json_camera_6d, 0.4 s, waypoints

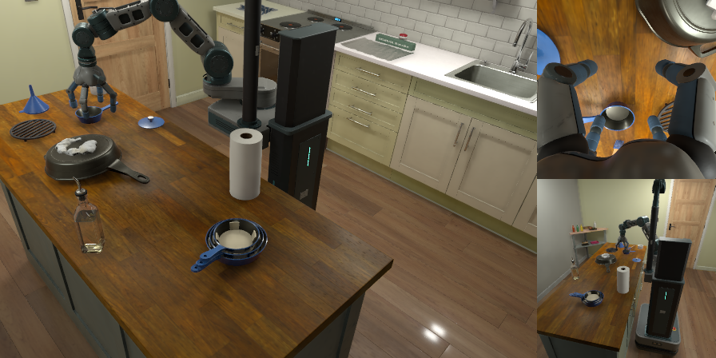R -650 -271 1596, -10 83 55, -99 -10 -3, 123, tips 0 -71 158, 71 0 158, 0 71 157, -71 0 158. Base. Camera 818, 5 -83 -56
{"arm": {"position": [-0.650, -0.271, 1.596], "rotation": [-0.032, 0.550, -0.835, -0.995, -0.100, -0.028], "gripper": 0.123, "thumb": [0.000, -0.071, 0.158], "index": [0.071, 0.000, 0.158], "middle": [0.000, 0.071, 0.157], "ring": [-0.071, 0.000, 0.158]}, "base": [0.000, 0.000, 0.000]}

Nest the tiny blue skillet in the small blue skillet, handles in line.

{"arm": {"position": [-0.718, -0.310, 1.700], "rotation": [-0.116, 0.556, -0.823, -0.992, -0.110, 0.065], "gripper": 0.123, "thumb": [0.000, -0.071, 0.157], "index": [0.071, 0.000, 0.158], "middle": [0.000, 0.071, 0.157], "ring": [-0.071, 0.000, 0.158]}, "base": [0.000, 0.000, 0.000]}
